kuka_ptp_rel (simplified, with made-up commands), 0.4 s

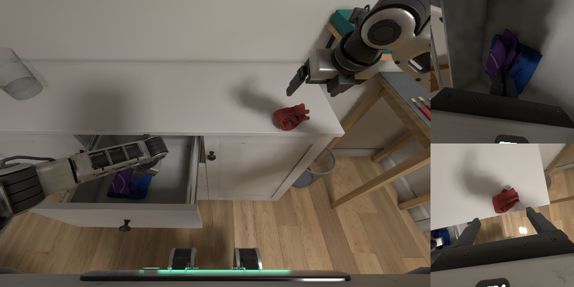R joints 59 53 -49 118 59 -97 52, 476 -242 970, 43 -1 -91, -2 -100 0, 100. L joints 42 32 -81 78 29 -95 54, 406 303 655, 1 61 -79, -2 -79 -61, 5. Torso joints 389. Base. Head 0 54. Camera 113 0 1252, 58 0 -81, 0 -100 0

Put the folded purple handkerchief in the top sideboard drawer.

L: PTP_REL {A1 -0.81, A2 -2.97, A3 -0.55, A4 -4.23, A5 -1.06, A6 1.45, A7 0.39}
L: GRIP(2.0)
